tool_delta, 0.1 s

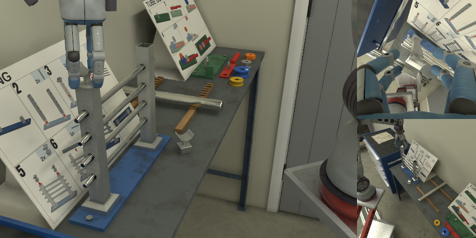R -160 244 624, -9 100 -1, -28 -1 96, 58, tips 18 -37 146, 18 37 147, -18 36 146, -18 -36 146. Base. Camera 539, 0 47 88, 100 0 0

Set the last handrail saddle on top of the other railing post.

R502500479500500500501t500500500m500500500r500500500 B500500500
